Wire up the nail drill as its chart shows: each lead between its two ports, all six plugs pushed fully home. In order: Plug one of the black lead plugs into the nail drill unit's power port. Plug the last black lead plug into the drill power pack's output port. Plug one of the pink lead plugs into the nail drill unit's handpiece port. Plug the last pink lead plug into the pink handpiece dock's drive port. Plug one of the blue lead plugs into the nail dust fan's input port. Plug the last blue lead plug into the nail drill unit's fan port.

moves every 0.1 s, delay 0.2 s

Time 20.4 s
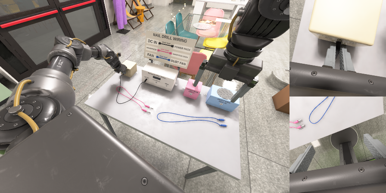C550 R558571315500600500581500442110e590489260 L457652444522587545590500456011e420560362

R499499499
hold
hold
L500499499
R500500499
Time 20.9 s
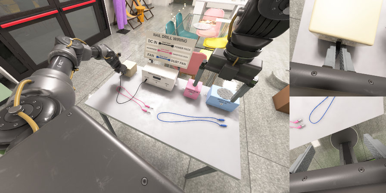C550 R558571315500600500581500442110e590489261 L457652444522587545590500456011e420561362

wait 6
L500499500500500500517
hold
hold
hold
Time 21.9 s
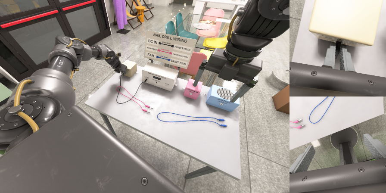C550 R558571315500600500581500442110e590489261 L457652445522587545590500457019e421561363

L500499499
L498491494
L495481487500501500500
L498471474500506500500
L505468461500513500504
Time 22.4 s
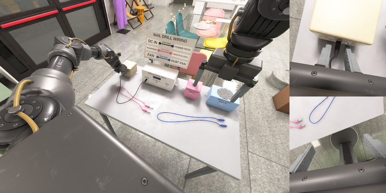C550 R558571315500600500581500442110e590489261 L457650444522587545590500456028e419559362

L517475452499521500500
L527486448499528500500
L535496447499532500500
L537501448499532500500
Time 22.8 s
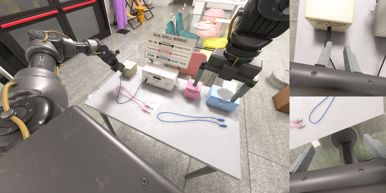C550 R558571315500600500581500442110e590489261 L459639430529587541582500442028e405552357

L539504447499533499500e500497500
L538504447499533499500
L538503447499534499500
L538504447500534500500
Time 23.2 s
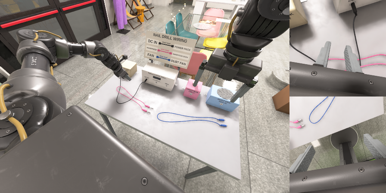C550 R558571315500600500581500442110e590489261 L473639408543587524548500412032e401551354

L538504448500533500500
L538504448499533500500e526496514
L537506449499532500500e532497515
L535510451499531500500e536500516
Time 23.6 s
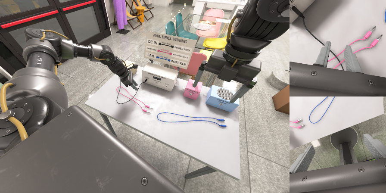C550 R558572315500600500581500442110e590490261 L489641387550587502503501400032e406551357

L528518461499525500500e535507514
L520525473499517500500e531511510
L510525486500509500500
L503519495
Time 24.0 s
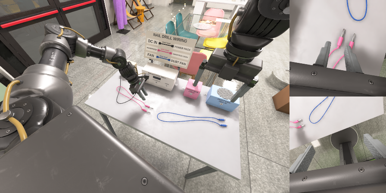C550 R558571315500600500581500442110e590489261 L503644367546587480461500408032e420551363

L499510499
hold
hold
hold
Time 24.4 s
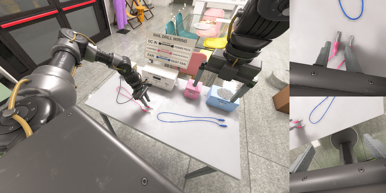C550 R558571315500600500581500442110e590489261 L505653363544587477454500411032e426555365

hold
L501510501
L502519501500501499500
L502521500
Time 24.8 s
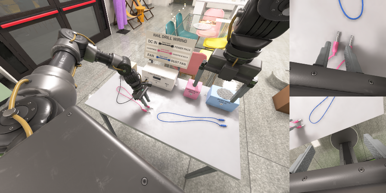C550 R558571315500600500581500442110e590489261 L505653363544587477454500411032e426555365

L501517500
L500511500
L500505500
L500502500
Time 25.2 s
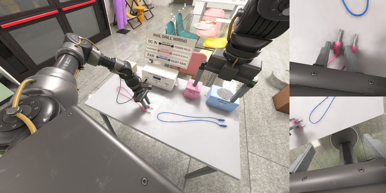C550 R558571315500600500581500442110e590489261 L506660364544586476453500412032e428560365

hold
hold
L500499500500500500468
hold
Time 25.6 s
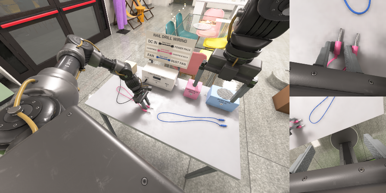C550 R558571315500600500581500442110e590489261 L506662364545586476453500412032e429561365

hold
hold
hold
hold
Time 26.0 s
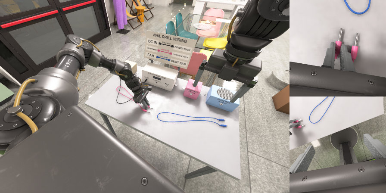C550 R558571315500600500581500442110e590489261 L506662364545586476453500412012e429561365

L500489500
L500476500500498500500
L501465504500493501500
L502462508500487501500
L503471512500479500500e485485497
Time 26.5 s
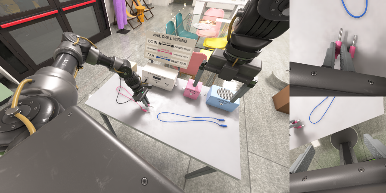C550 R558571315500600500581500442110e590489261 L506656364545586478455500411012e427558365

L504484516500473500500
L504495519500470500500
L504500520500468500500
L504502520500468500500
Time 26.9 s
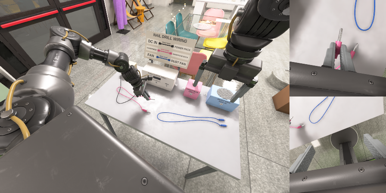C550 R558571315500600500581500442110e590489261 L507645370549587493485500401012e421552364

L504502520501467500500
L505502520501467500500
L505503519501467500500
L505502521500467500500e524501506
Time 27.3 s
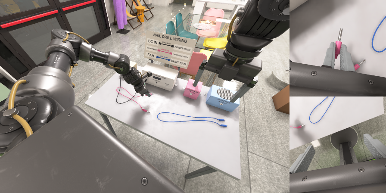C550 R558571315500600500581500442110e590489261 L509646378547587515532500405012e421555363

L505503521500467500500e531498507
L506504524501468500500
L508506527501469501500
L512508531500476501500
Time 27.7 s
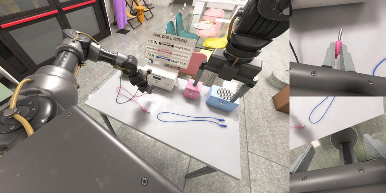C550 R558571315500600500581500442110e590489261 L511647387535587535571499430012e430556366

L514510533500484500500
L512510527500492500500
L508507518
L504503508
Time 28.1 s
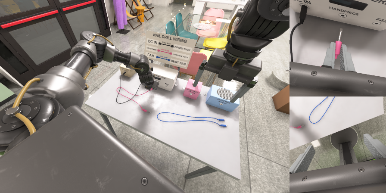C550 R558571315500600500581500442110e590489261 L515651400523587544589500455012e445558368

hold
L500499500
hold
hold
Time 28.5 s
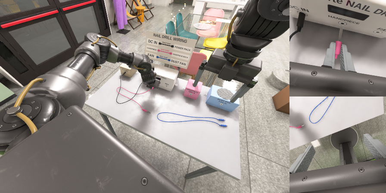C550 R558571315500600500581500442110e590489261 L517653403522587544589500455012e448560368

L500500501
L501499502
L502499503
L502498503501500500500
L502499504
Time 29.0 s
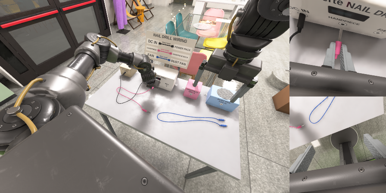C550 R558571315500600500581500442110e590489261 L517653403522587544589500455012e448560367

L502499504
L502500505
L503500505
L503500505
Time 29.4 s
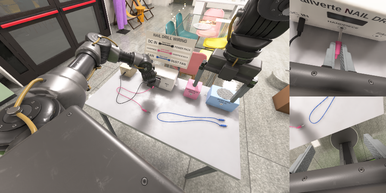C550 R558571315500600500581500442110e590489261 L518652405522586545589500455012e449560368

L503499506
L503499506
L503499505
L503499506
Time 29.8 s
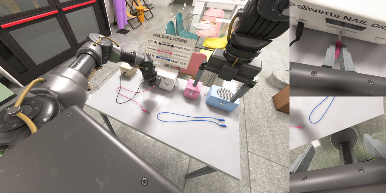C550 R558571315500600500581500442110e590489261 L519652407522587545589500455012e451560368

L503499507
L503499507
L503499507
L504499508
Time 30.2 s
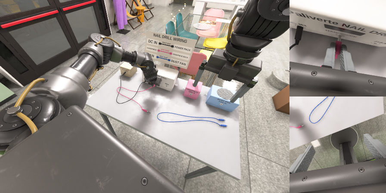C550 R558571315500600500581500442110e590489261 L520652409522587544589500455012e452560368

L504500509
L505500511
L505500512
L505499511
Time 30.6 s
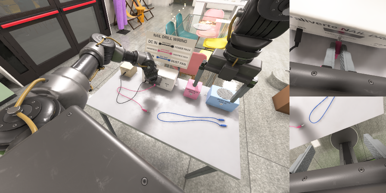C550 R558571315500600500581500442110e590489262 L521652411522587544589500455012e454560368

L504499510
L504499510
hold
hold
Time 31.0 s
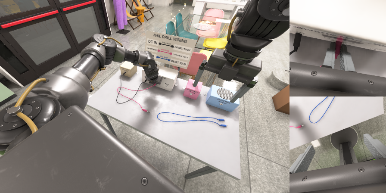C550 R558571315500600500581500442110e590489262 L522652413522587543589500455012e455561368

hold
L503499507
L502499504
L500499501
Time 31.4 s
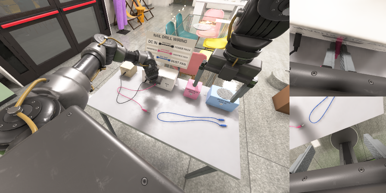C550 R558571315500600500581500442110e590489262 L522652413522588543589500455012e456561368

L499499499
hold
hold
L500499499500500500516
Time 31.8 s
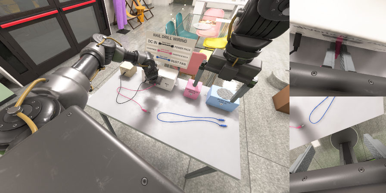C550 R558571315500600500581500442110e590489261 L522652412522587545589500455012e454561367

hold
hold
hold
L499498498
